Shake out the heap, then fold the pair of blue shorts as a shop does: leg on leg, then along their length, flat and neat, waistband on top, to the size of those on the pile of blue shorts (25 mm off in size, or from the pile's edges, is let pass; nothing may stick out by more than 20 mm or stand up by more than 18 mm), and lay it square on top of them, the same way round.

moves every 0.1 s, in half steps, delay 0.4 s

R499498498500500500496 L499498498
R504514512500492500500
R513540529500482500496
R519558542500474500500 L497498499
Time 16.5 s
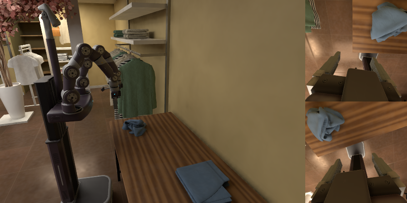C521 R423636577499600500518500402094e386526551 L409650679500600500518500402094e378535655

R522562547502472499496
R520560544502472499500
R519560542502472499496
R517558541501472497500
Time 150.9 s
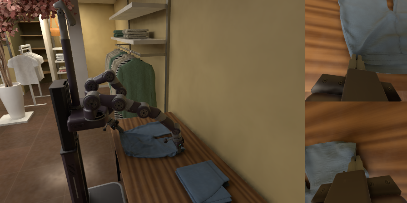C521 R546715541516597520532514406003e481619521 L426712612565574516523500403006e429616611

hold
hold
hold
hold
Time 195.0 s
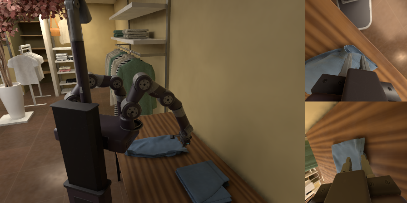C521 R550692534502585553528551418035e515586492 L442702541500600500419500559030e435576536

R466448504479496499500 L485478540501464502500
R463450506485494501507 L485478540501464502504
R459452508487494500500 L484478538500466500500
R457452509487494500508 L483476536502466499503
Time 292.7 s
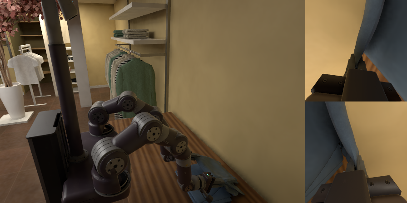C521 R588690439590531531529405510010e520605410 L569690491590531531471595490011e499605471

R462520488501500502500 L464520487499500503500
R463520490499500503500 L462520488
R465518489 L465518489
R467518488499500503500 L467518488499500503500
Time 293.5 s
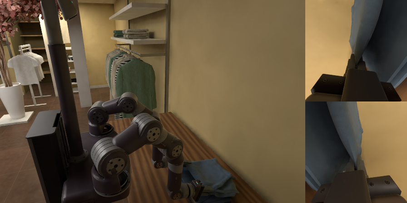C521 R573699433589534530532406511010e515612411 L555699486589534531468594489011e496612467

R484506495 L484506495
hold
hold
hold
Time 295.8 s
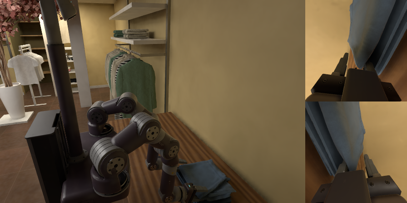C521 R565701431589534531532406512050e513612412 L547700485589534531468594489049e494612466

R498496501
R498496501501500502504 L499498503500500500504
R496496500499500503500 L496494502499498503500
R491494500498500505500 L492494502
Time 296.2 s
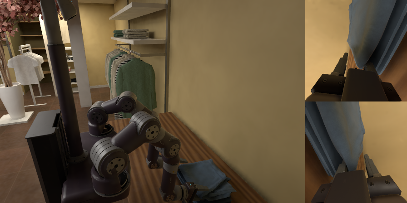C521 R566700431588536531534407512050e513610412 L548699485588536530466593488050e495610467

R483494498497500508500 L483492498497500508500
R474496493497500511504 L476494492497500511504
R468496490496500513500 L467496488496500513500
R464498487496500513500 L464498487496500513500
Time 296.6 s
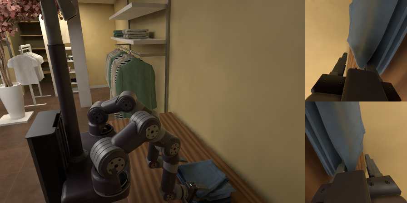C521 R565699431588537530535407512054e513609412 L547699485588537531465593487054e495609467

R463500485496500513500 L464496487496500513500
R464498487496500513500 L464498487495500512500
R468496490495500512500 L469496489497500511500
R473494491496500509500 L475494491497500508503
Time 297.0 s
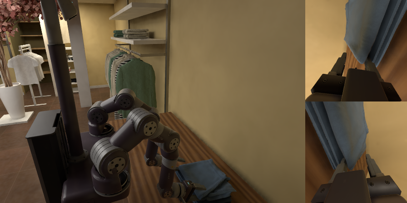C521 R560699430584545529543411515058e512604413 L542698483584545529457589485058e495604466

R485494497 L484496495498500505500
R495498498
hold
hold
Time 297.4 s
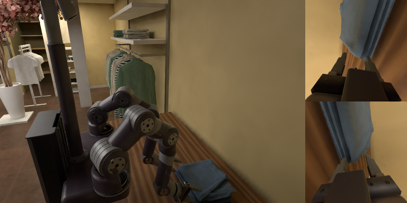C521 R553698427580554528551416518058e511599414 L535698481580553528450585483059e494599464

hold
hold
hold
hold
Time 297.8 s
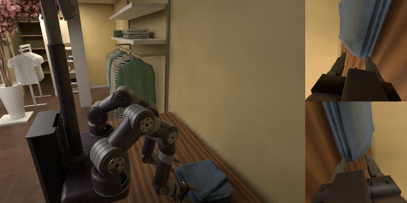C521 R552698427579555527552416518058e511598414 L534698480579555528448584482061e494598464

L499500498
hold
L499498498
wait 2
R500476500499502503507 L500478500499500503504
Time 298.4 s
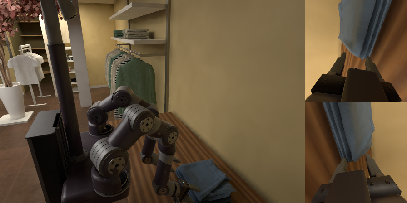C521 R552698427579555527552416518058e511598414 L534698480579555528448584482061e494598464

R503454501498502505512 L503458501498500505509
R505446504499500507500 L504450500497500506500
R507450505499500507504 L507452501497502506505
R512454505498500505500 L512454501497502506500
R514458506497500506505 L515458503499500507505
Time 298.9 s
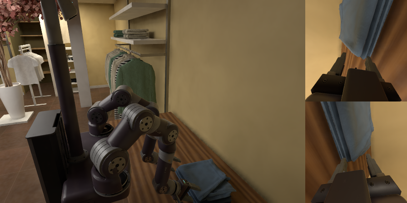C521 R552695427578556527553417518070e510596414 L534695480578556527447583482070e494596464

R518460509497500506500 L520460503499498507500
R521460510497500508505 L522460502497500506504
R523460510497500508500 L524462503497500506500
R527462513497500506505 L528462506497500508505
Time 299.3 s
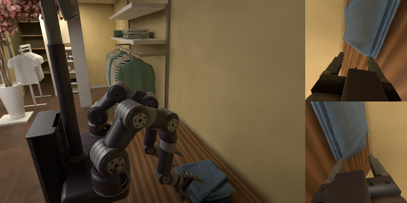C521 R554685428576560526557420519079e510583413 L536685480576560525443580480080e493583465

R531464516498500505500 L532464506497500508500
R533466516498500505505 L538466507498500505505
R538468516497500506500 L540470508498500505500
R536474517497500508500 L539472507497500506500
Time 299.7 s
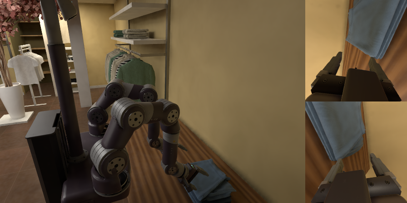C521 R560676431572565524562424521089e510570410 L542677481572565524438576479089e491571467

R523484510 L524482503498500505500
R506492503
hold
hold
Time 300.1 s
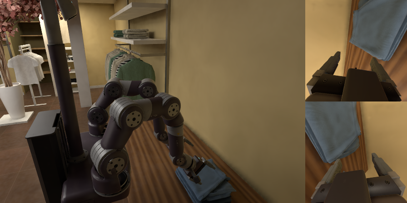C521 R567671434569569523565427522094e510565409 L550671483569568523435573478094e491566468

L497498499
hold
R499500498
R499502498
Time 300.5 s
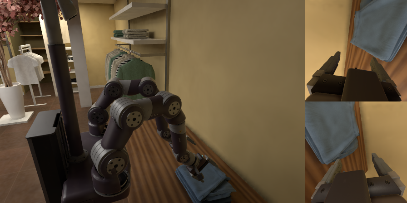C521 R569669435568570523566428522094e511563409 L552670483568570523434572477094e491564468

hold
hold
hold
R511508503503500489500 L495510498503500489500
R524518503506500481500 L492522497506500481500
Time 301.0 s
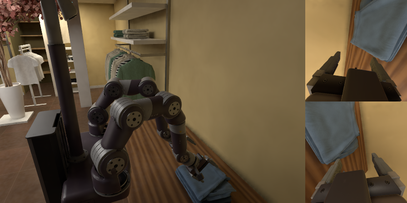C521 R569670435568570523566428522094e511564409 L552670483568570523434572477094e491564468

R528524501507500478500 L492528497507500478500
R526524502508500476500 L492526497509500478500
R522526502508500476500 L492526497508500476500
R516526501508500476500 L492526497508498476500
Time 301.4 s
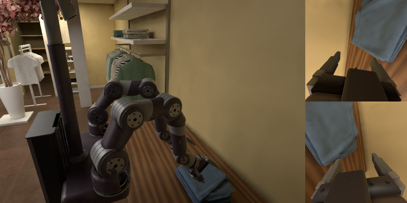C521 R570671435571566524563425521094e512565409 L551671483571566524437575479094e491565468

R510526502508500476500 L495526498509498478500
R507526501509500478500 L496526500507500478500
R502530499506500486500 L496528500504500487500
R497532499 L497530499502500495500
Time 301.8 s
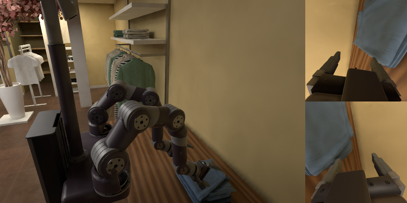C521 R577678436582550528548414516094e516581411 L550678483582550528453586483094e494581466

R497534499 L497530499
R497532499 L496528500
R497520499 L498518501
hold
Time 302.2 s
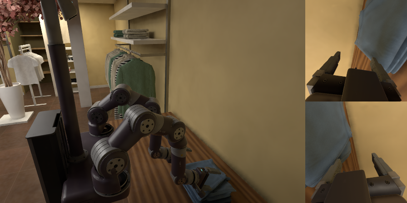C521 R578683436587540530538409513094e517591412 L550683483586541530462591486094e495590465

R497498499 L497498499
hold
hold
hold
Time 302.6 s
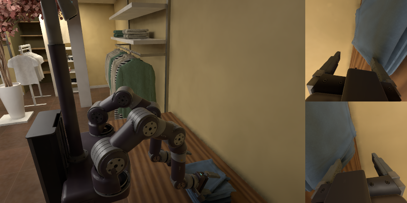C521 R578689436587540530538408513094e517598412 L550688483586541530462591486094e496597465

hold
hold
R498496501
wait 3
R499500498 L498500501
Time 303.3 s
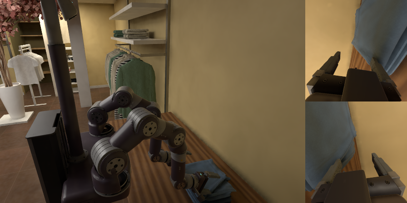C521 R578689436587540530538409513094e517598412 L550688483586541530462591486094e496596465

R499502498 L498502501
R497504499 L497504499
R497504499 L497506499
R498506501 L497506499
R498506501 L500506500
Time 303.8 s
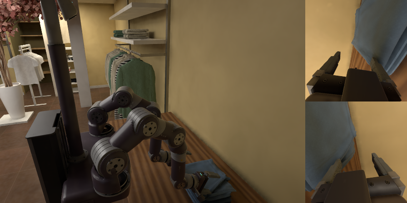C521 R578689436587540530538409513094e518598412 L550688483586541530462591486094e496596465

R497506499 L500504500
R497504499 L497504499
R497504499 L497504499
L497504499
